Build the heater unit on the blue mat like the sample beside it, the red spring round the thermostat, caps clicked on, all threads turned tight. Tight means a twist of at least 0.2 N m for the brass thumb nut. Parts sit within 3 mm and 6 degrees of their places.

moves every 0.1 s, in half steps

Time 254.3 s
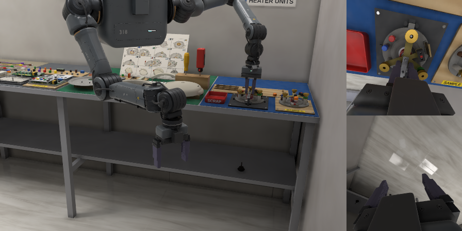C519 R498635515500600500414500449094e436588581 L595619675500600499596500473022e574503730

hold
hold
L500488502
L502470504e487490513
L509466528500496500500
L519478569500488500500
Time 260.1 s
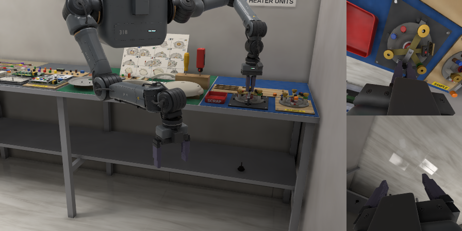C519 R498635515500600500414500449094e436588581 L593615671500600500600500499013e575505729

L500510502
L500508500
hold
hold
hold
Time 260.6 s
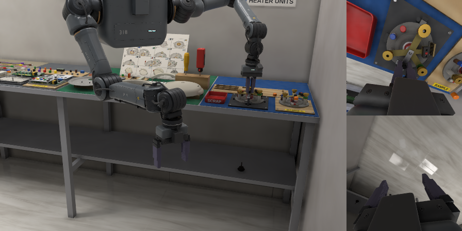C519 R498635515500600500414500449094e436588581 L594617671500600500600500499013e575505729

L500506502
L500510502
L498512502
L498514502
hold
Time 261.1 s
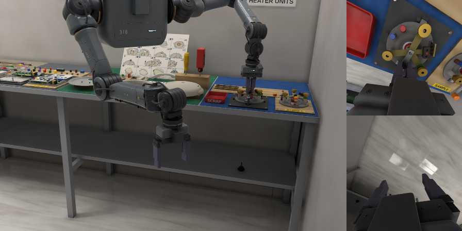C519 R498635515500600500414500449094e436588581 L594617671500600500600500499013e575505729

hold
L498508502
L498502502500500500510
L498502502500500500508
hold
hold
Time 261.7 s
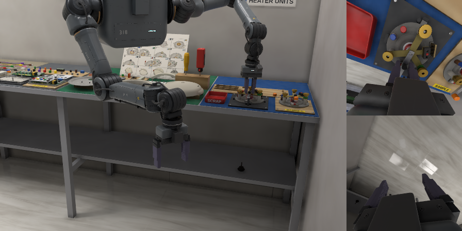C519 R498635515500600500414500449094e436589581 L593618671500600500600500499023e575505729

L502496500
L504478500e494498508
L510462506500500500508e485490517
L539468530
L569482555
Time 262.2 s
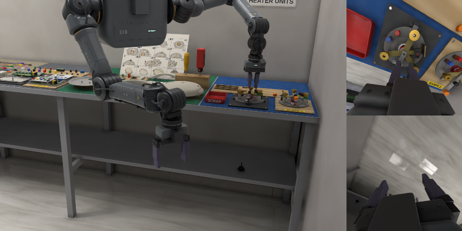C519 R498635515500600500414500449094e436588581 L597612674500600500600500499021e573503732

L585492568
L587498570
L587500570500498500500
L587500568
L583500566e510514492
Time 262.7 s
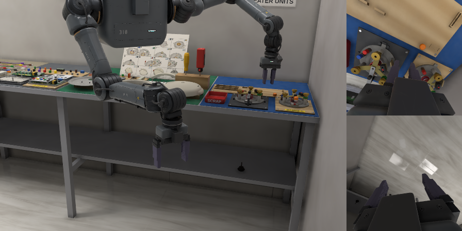C519 R498635515500600500414500449094e436588581 L624611695500600500600500500029e572501732

L575502562e515520489
L558512547
L540522532
L521528515
L506524504
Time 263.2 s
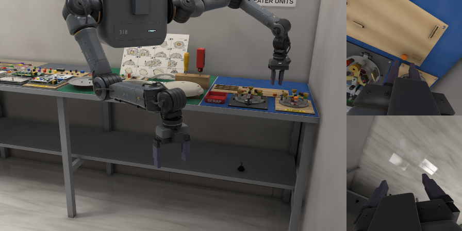C519 R498635515500600500414500449094e436588581 L635615704500600500600500500029e576506728

L500514500
L500506500
hold
hold
hold
L500518500
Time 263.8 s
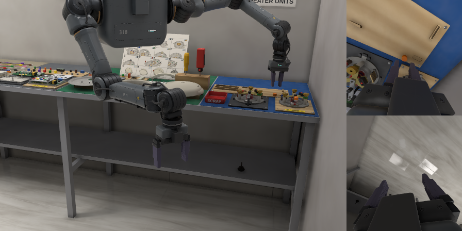C519 R498635515500600500414500449094e436588581 L635617705500600500600500500029e576507728

L500538500
L498548498
L500546498
L500536500
L500522502
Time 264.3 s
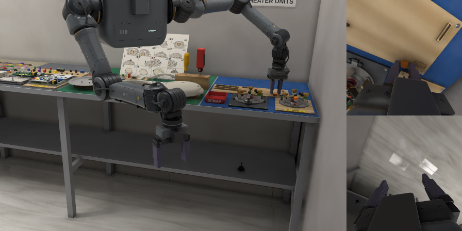C519 R498635515500600500414500449094e436588581 L635628704500600500600500500029e579512725

L500510500
L500502500
hold
L500500500500500500481
L500500500
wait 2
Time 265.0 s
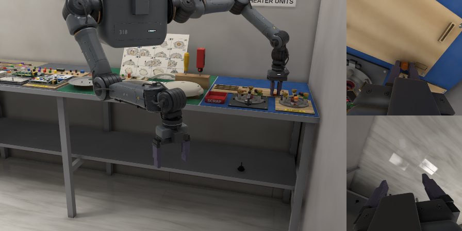C519 R498635515500600500414500449094e436588581 L635629704500600500600500500020e579513724

hold
hold
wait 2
L500476500
L500448498
L494420492
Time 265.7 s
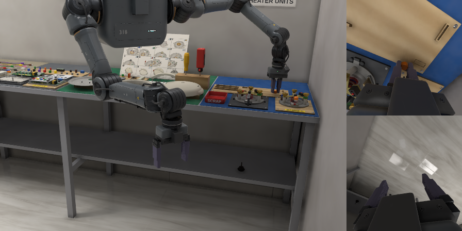C519 R498635515500600500414500449094e436588581 L635624704500600500600500500019e578510726

L479410479e473460529
L452438454
L427476428
L414496414
L414500414
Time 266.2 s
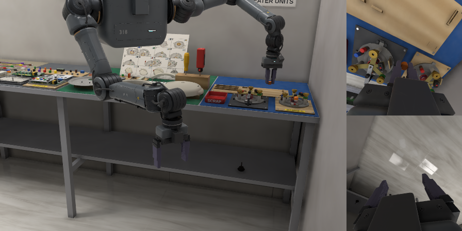C519 R498635515500600500414500449094e436588581 L621610689500600500600500500019e573502731

L416500416500502500500
L418500416
L418500418
L422502420
L435502433500502502500
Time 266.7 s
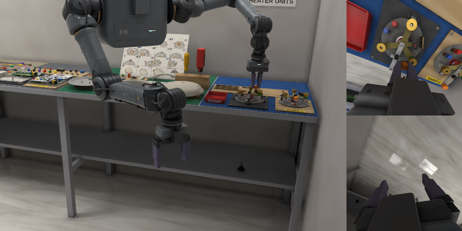C519 R498635515500600500414500449094e436588581 L598610667501600500600499499019e576506728

L449502447
L468510468
L485518485
L494514496
L500506500
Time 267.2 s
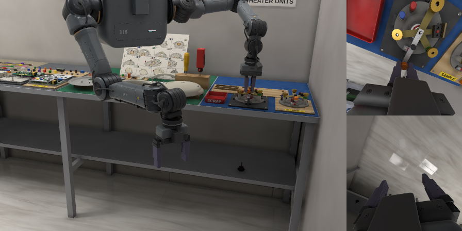C519 R498635515500600500414500449094e436588581 L590613658500600500600500498019e580512724

hold
hold
hold
L504478508
L509460522500498500500e481476525
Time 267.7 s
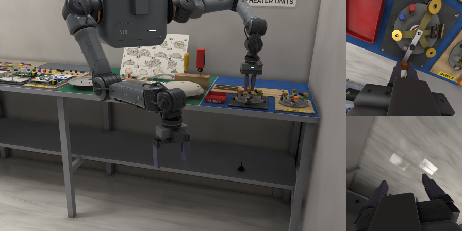C519 R498635515500600500414500449094e436588581 L590610660500600500600500498019e579511725

L523474561500492500500e464460542
L533502598500488500500
L540514616500486500500
L542514616500486500500
L544514616500488500500
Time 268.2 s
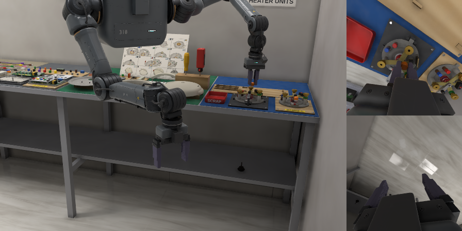C519 R498635515500600500414500449094e436588581 L600611687500600500599500510019e568497735

L542516616500486500500
L542516616500486498500e473484519
L541516612500488498500e481494515
L535520600500488500500e494502508
L528528579500488500500
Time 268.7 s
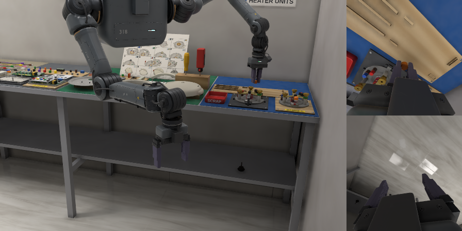C519 R498635515500600500414500449094e436588581 L611616718500600500597501522019e562493740

L516538543502492500500
L505540514502494500500
L502528502
L500512500
hold
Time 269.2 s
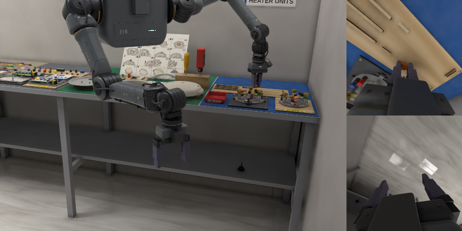C519 R498635515500600500414500449094e436588581 L613623721500600500597500526019e565497738

hold
hold
L500502500
L500506500
L500510500
L500510500
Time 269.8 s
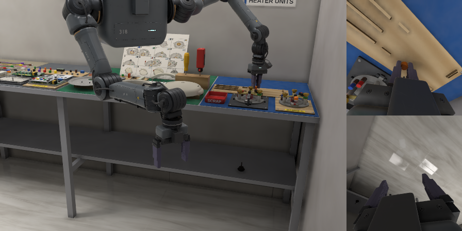C519 R498635515500600500414500449094e436588581 L613625721499600500597500526019e566498738

L500510500
L500510500
L500510498
L500510500
L500510500
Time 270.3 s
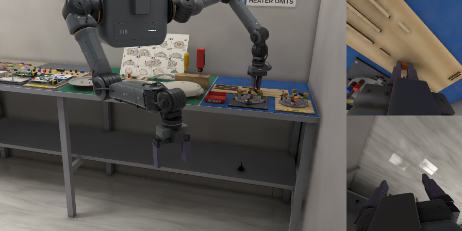C519 R498635515500600500414500449094e436588581 L613627721500600500597500526019e567500737

L500510500
L500510500
L500510500
L500508500
L500500500
hold
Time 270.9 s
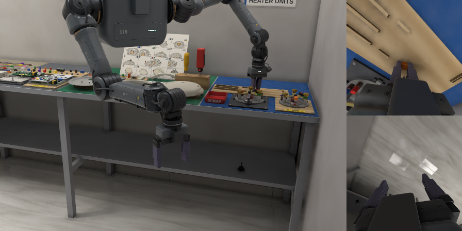C519 R498635515500600500414500449094e436588581 L613629721500600500597500526019e568501737

hold
hold
hold
hold
L500500500500500500511
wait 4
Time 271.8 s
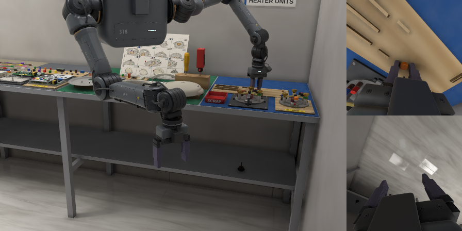C519 R498635515500600500414500449094e436588581 L613629721500600500597500526030e568501737

L500486500
L500468500
L502456500500500498500
L500452500
L500458500
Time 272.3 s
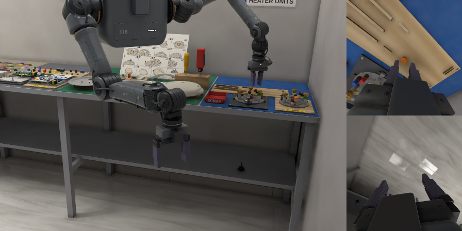C519 R498635515500600500414500449094e436588581 L613619721501600500597499526030e564495738

L500472500
L500486500
hold
L500500500
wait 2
L500518500
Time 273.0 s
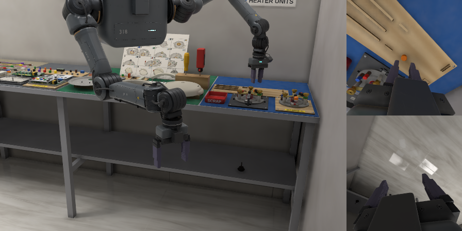C519 R498635515500600500414500449094e436588581 L613616721500600500597499526030e562493739

L500538500
L500548500
L500548500
L500536500e512526497
L500522500
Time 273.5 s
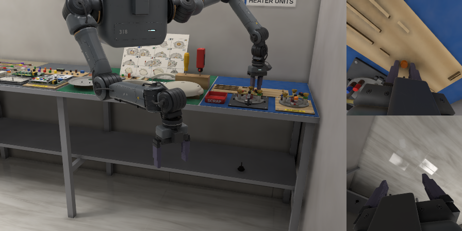C519 R498635515500600500414500449094e436588581 L613628721500600500597500526030e567500737

L500510500
hold
hold
L498500500500500500480
hold
